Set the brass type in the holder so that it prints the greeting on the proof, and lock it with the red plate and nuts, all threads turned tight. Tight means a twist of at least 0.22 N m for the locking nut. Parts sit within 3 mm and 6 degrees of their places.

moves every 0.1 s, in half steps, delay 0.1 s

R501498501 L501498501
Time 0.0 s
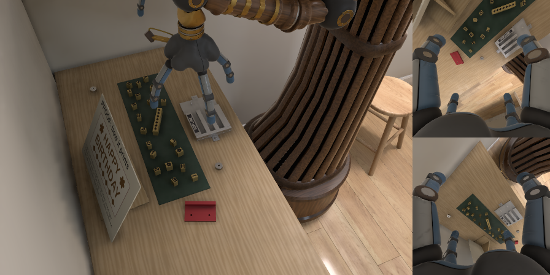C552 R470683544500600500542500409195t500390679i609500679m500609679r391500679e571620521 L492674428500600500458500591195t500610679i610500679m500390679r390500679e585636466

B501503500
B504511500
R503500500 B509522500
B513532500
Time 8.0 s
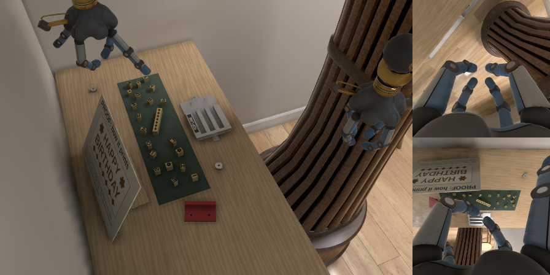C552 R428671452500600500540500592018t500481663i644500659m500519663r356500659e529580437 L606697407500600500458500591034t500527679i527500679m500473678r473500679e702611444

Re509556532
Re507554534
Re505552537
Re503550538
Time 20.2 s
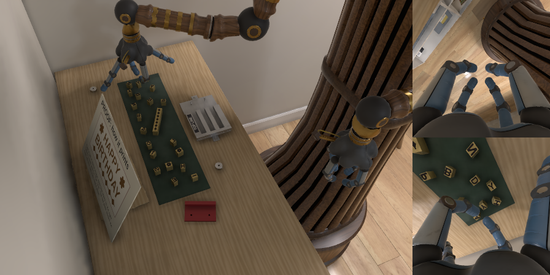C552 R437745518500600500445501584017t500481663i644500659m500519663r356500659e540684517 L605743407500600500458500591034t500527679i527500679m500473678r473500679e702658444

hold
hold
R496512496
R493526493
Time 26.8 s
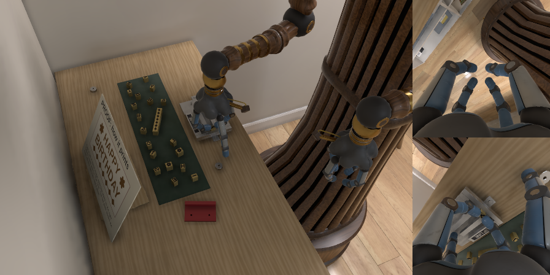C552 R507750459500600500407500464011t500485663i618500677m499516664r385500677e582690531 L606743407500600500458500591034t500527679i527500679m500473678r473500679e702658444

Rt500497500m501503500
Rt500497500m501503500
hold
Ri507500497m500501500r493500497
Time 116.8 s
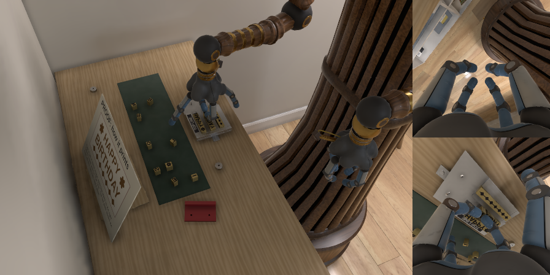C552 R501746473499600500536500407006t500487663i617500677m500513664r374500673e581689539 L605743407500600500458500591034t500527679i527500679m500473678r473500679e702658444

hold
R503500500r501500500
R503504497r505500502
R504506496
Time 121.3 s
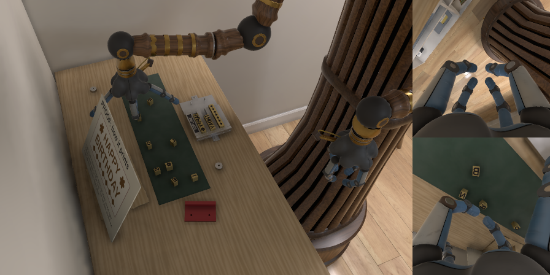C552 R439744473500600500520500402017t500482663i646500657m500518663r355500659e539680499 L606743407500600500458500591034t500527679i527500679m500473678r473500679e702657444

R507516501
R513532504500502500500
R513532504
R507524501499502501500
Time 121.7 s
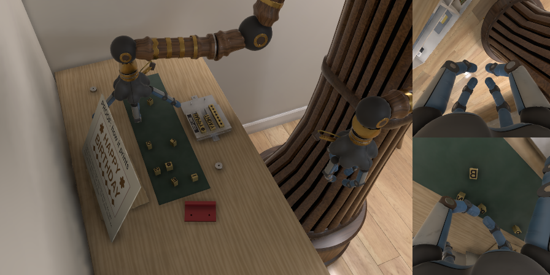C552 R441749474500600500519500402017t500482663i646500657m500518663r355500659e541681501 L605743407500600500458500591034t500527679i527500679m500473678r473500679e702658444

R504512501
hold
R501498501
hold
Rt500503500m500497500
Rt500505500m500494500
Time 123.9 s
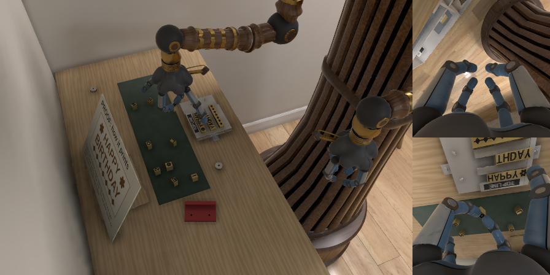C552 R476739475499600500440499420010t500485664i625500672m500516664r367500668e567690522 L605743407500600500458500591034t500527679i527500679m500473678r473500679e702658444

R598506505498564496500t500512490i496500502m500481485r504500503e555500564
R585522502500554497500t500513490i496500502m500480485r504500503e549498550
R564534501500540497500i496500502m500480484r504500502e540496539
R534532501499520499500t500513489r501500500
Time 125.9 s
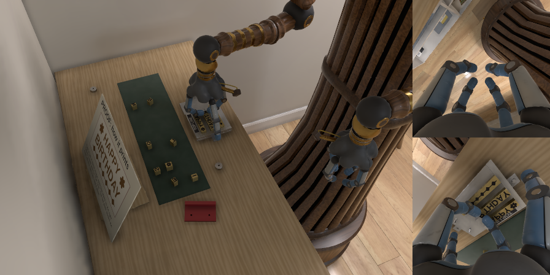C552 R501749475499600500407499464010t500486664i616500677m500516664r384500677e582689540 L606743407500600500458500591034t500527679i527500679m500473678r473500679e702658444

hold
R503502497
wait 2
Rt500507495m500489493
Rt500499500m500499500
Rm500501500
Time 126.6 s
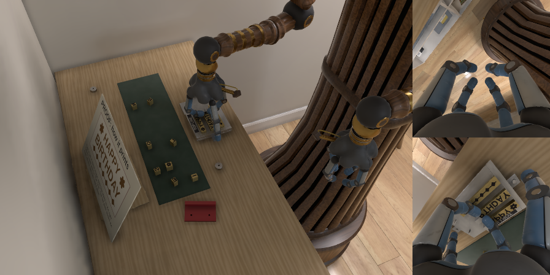C552 R501749475499600500407499464010t500485664i616500677m500516665r384500677e582689540 L606743407500600500458500591034t500527679i527500679m500473678r473500679e702658444

Rt500498500m500502500
Rt500497500m501503500
Rt500496500m501504500
Rt500494501m502506501
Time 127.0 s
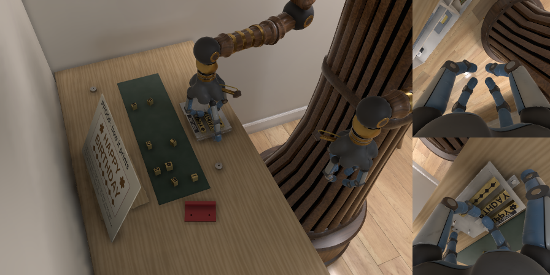C552 R501749475499600500407499464013t500484662i616500677m499517663r384500677e582689540 L606743407500600500458500591034t500527679i527500679m500473678r473500679e702658444

Rt500494502m502506501
Rm502506502
Rt500496503
R500496500t500496503
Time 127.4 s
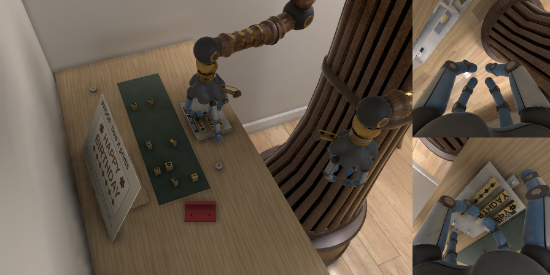C552 R501749475499600500407499464020t500481662i616500677m501520663r384500677e582689539 L606743407500600500458500591034t500527679i527500679m500473678r473500679e702658444

R500482500
R498468487
R495460461t500502499i511500494m499498499r489500494
R488466427i519500489m499496499r483500491
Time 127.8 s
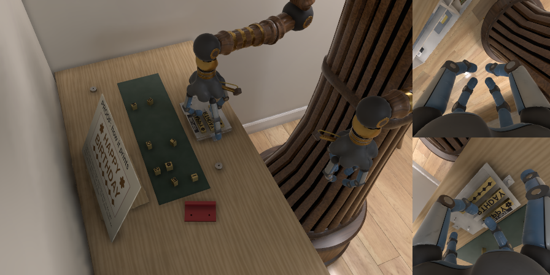C552 R501743471499600500407499464026t500478665i618500676m501523665r383500676e580690536 L606743407500600500458500591034t500527679i527500679m500473678r473500679e702658444

R484482396501502499500t500503498i520500488m499496498r483500490
R483494379t500502499i518500488r484500489
R481498375500502500500i511500492r486500489
R482498378499504501500i508500494r489500491
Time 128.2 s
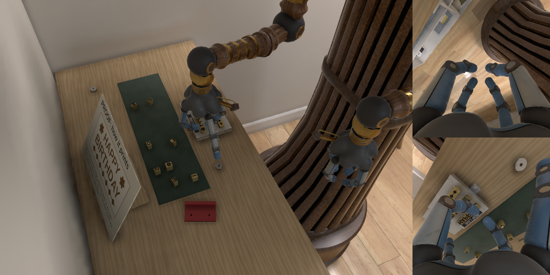C552 R497741449500600501406500465019t500481663i640500663m500520663r364500665e572690523 L605743407500600500458500591034t500527679i527500679m500473678r473500679e702658444

R482498378m500499500
R483498382497502500500r497500497
R483500388497502500500i501500499r498500499
R487506410
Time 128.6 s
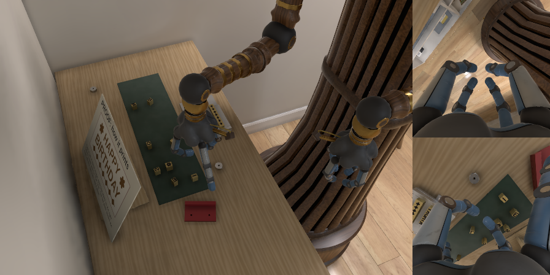C552 R493741420500600501405501467018t500481663i645500658m500519663r354500658e558685498 L605743407500600500458500591034t500527679i527500679m500473678r473500679e702658444

R493514445
R497514476
R500508494
hold
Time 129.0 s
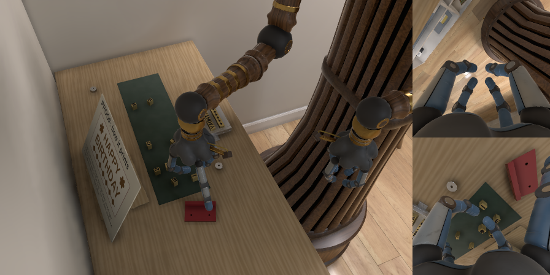C552 R491744411500600500405500467018t500481663i646500658m500519663r354500658e556683493 L606743407500600500458500591034t500527679i527500679m500473678r473500679e702658444

R502500504
R500498503500502500500
hold
hold
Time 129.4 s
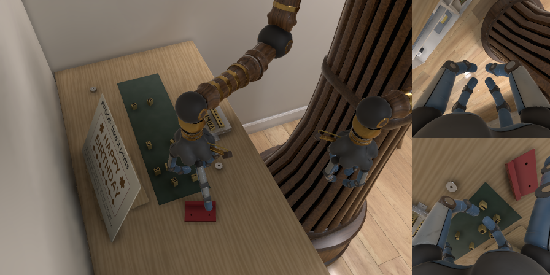C552 R491744411500600500405500468018t500481663i646500658m500519663r354500658e556683493 L606743407500600500458500591034t500527679i527500679m500473678r473500679e702658444

R503514497500498500500
R504530493
R503530494
R501524499
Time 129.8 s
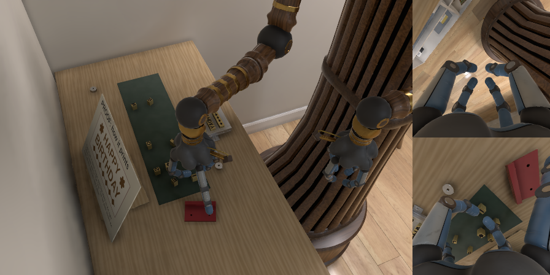C552 R492748410500600501405501467018t500481663i646500658m500519663r354500658e555683492 L606743407500600500458500591034t500527679i527500679m500473678r473500679e702658444

hold
R502504504
hold
hold
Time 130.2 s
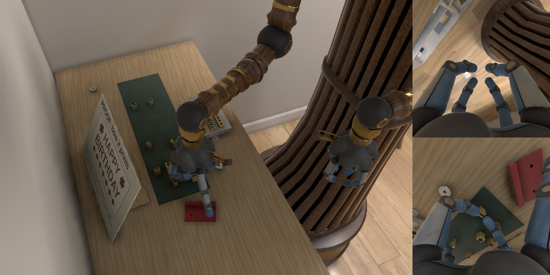C552 R492751410500600501405500467018t500481663i646500658m500519663r354500658e555683492 L606743407500600500458500591034t500527679i527500679m500473678r473500679e702658444

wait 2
Rt500505500m500495500
hold
Rt500506500m500495500
Rt500501499m500499499
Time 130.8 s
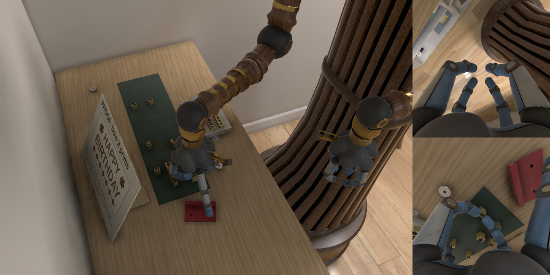C552 R492751410500600500405500467011t500485664i646500658m500516664r354500658e555683492 L606743407500600500458500591034t500527679i527500679m500473678r473500679e702658444

Rt500505496i497500502m500492494r502500501
Rt500509492i493500506m500486488r505500505
Rt500512490i492500506m500482485r508500506
Ri492500506r508500506
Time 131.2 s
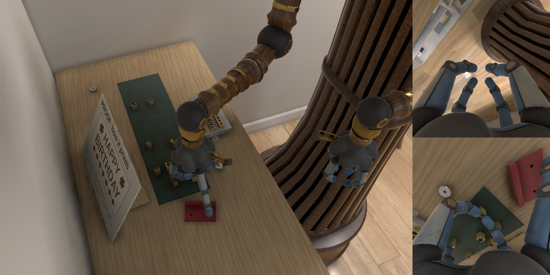C552 R492751410500600500405500467011t500485663i642500661m500516663r358500661e555683492 L606743407500600500458500591034t500527679i527500679m500473678r473500679e702658444

R501486501i492500506m500481486r508500506
R501466501i492500505r508500506
R502450521i492500505r508500505
R505446554500498500500i492500505m500481485r508500505
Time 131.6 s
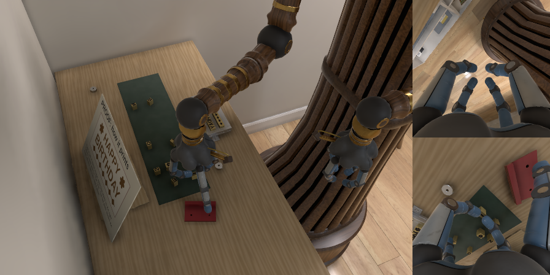C552 R492744411500600500405500467011t500485663i630500669m500516664r369500669e556683493 L605743407500600500458500591034t500527679i527500679m500473678r473500679e702658444

R510458587i492500505r508500505
R511478613i491500505r508500505
R513494625500498500500i491500504r509500505
R513500628i493500503r506500503
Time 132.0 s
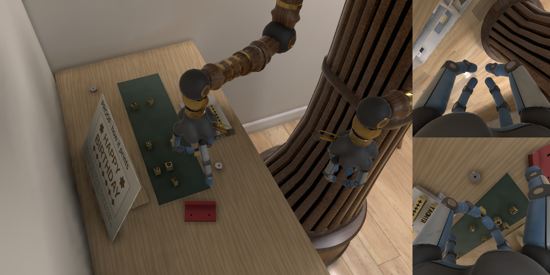C552 R494739430499600499406499466011t500485663i621500674m500516664r377500674e561687504 L606743407500600500458500591034t500527679i527500679m500473678r473500679e702658444

R513502628501498499500
R514502627t500512491r502500501
R516500625
R514500627503498500500
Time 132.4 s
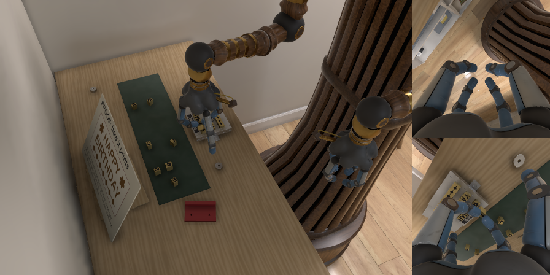C552 R496739457500600499406499465011t500485663i616500676m500516664r382500676e572690523 L605743407500600500458500591034t500527679i527500679m500473678r473500679e702658444

R512512611e540496569
R508528586
R505534554
R504528522
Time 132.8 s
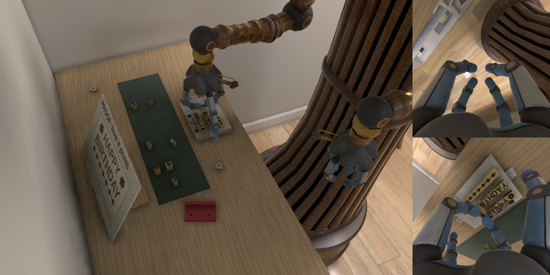C552 R499744480500600499407500464011t500485664i616500676m500516664r383500677e582689540 L606743407500600500458500591034t500527679i527500679m500473678r473500679e702658444

R502518504
hold
hold
hold
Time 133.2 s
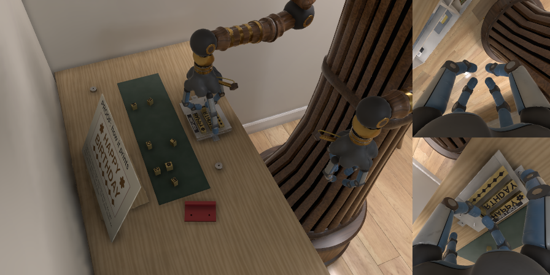C552 R499746480500600500407500464011t500485664i616500676m500516664r383500677e583689540 L606743407500600500458500591034t500527679i527500679m500473678r473500679e702658444

Ri506500496r496500497
Ri508500496
Ri509500495r496500497
Ri509500495r494500496
Ri507500496r493500496
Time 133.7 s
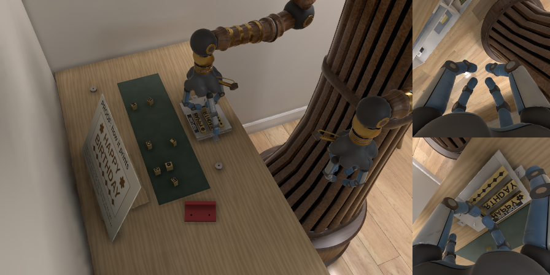C552 R499746480500600500407500464011t500485664i624500672m500516664r379500674e583689540 L606743407500600500458500591034t500527679i527500679m500473678r473500679e702658444

Ri507500495r492500495
Ri506500496r493500495
Ri505500496r494500495
hold
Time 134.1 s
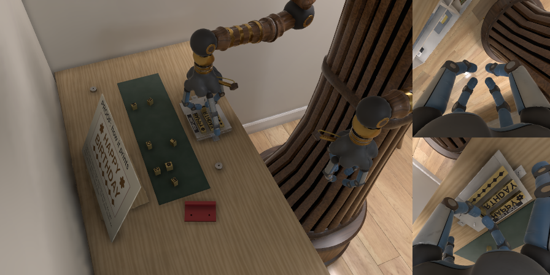C552 R499746480500600500407500464011t500485664i633500667m500516664r370500668e583689540 L606743407500600500458500591034t500527679i527500679m500473678r473500679e702658444

hold
R503506497
R504510493500498500500
hold
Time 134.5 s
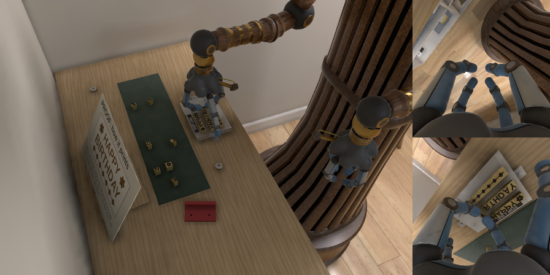C552 R499747480500600500407500464011t500485664i635500665m500516664r368500666e583689540 L606743407500600500458500591034t500527679i527500679m500473678r473500679e702658444

hold
hold
R501508501
R501514499
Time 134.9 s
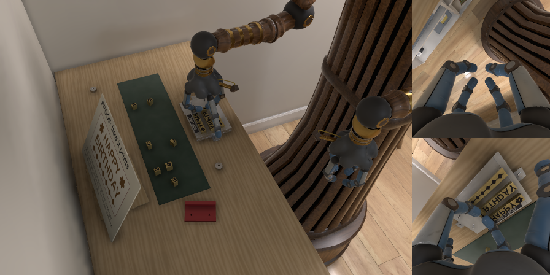C552 R499748479500600500407500463010t500485664i635500665m500516664r367500666e583689540 L606743407500600500458500591034t500527679i527500679m500473678r473500679e702658444

R501510496
R503502494
R504502496
hold
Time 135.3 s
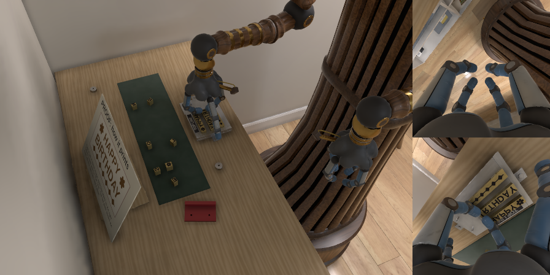C552 R499749479500600500407500463010t500485664i635500665m500516664r367500666e583689540 L606743407500600500458500591034t500527679i527500679m500473678r473500679e702658444

hold
Rt500506496i503500498m500490493r496500497
Rt500500501i500499500m500499500r500499500
Rt500499500i499500500m500501500r501500500
Rt500498500i499500501m500502500r502500501
Rt500497500m500503500
Rt500496500i501500500m501504500r499500500
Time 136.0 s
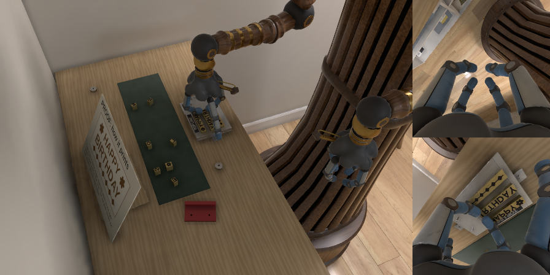C552 R499749478500600500407500463011t500485663i635500665m499516663r368500665e583689540 L606743407500600500458500591034t500527679i527500679m500473678r473500679e702658444

Rt500495501r498500500
Rm501504501
R501494499t500496502m501504502
R500482500
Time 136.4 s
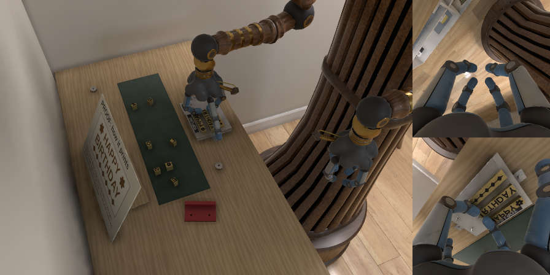C552 R500749478500600500407500463017t500482662i636500665m500519662r365500665e583689540 L606743407500600500458500591034t500527679i527500679m500473678r473500679e702658444

R492468503500514500500t500499501i502500499m500501501r499500499
R478460507500536500500t500501500i506500496m500498500r494500496
R461466510500562500500t500502499i507500495m500498499r491500494
R445480515500586500500t500502499m500498499
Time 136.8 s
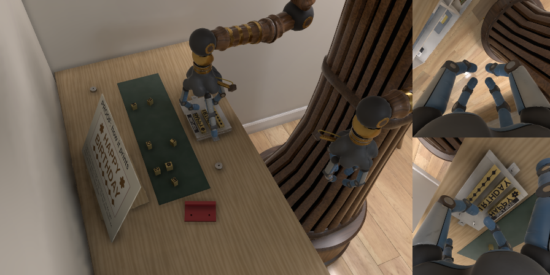C552 R497743479500600500403500475021t500480664i638500663m500520664r364500664e582689538 L606743407500600500458500591034t500527679i527500679m500473678r473500679e702658444

R436492520500598500500i504500497r494500496
R433498520500600500500i503500498
R434500519500600500500
R434500519500602500500i501500499
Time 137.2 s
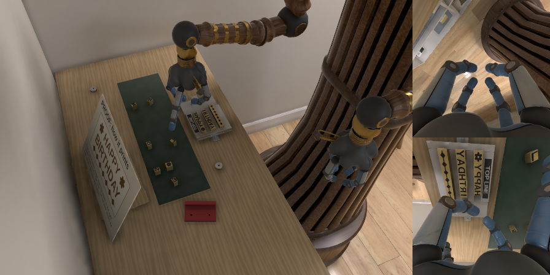C552 R484741483500600500411500545018t500481663i645500658m500519663r354500658e575690529 L606743407500600500458500591034t500527679i527500679m500473678r473500679e702658444

R434498519501602501500
R436498520501600501500
R436498520500600503500
R436498520500602503500
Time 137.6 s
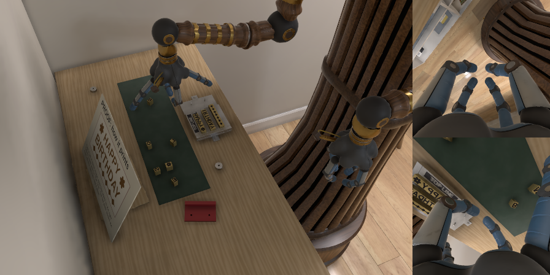C552 R469741487501600500468500595017t500481663i645500658m500519663r354500658e565689521 L605743407500600500458500591034t500527679i527500679m500473678r473500679e702658444

R437498518501600501500
R438500517501596501500
R451506515500578503500
R472516510500548503500
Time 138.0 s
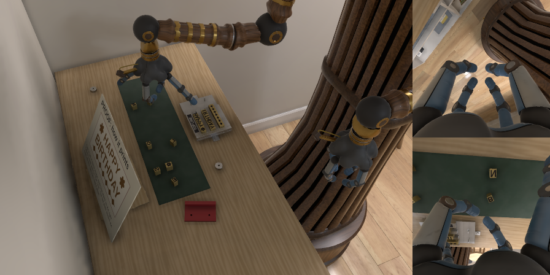C552 R455741491501600500543500590017t500481663i646500657m500519663r354500658e554687514 L605743407500600500458500591034t500527679i527500679m500473678r473500679e702658444

R489516506500524503500
hold
R500498500
hold
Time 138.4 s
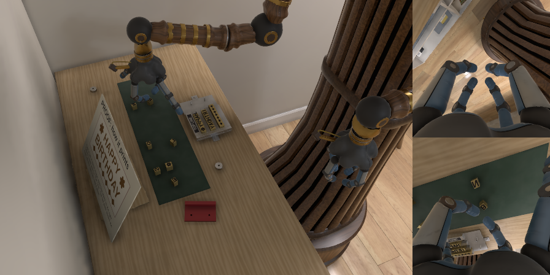C552 R450744492500600500564500577017t500481663i646500657m500519663r354500658e551686513 L605743407500600500458500591034t500527679i527500679m500473678r473500679e702658444

hold
R497516506500496500500
R493530510500492500500
R495530509
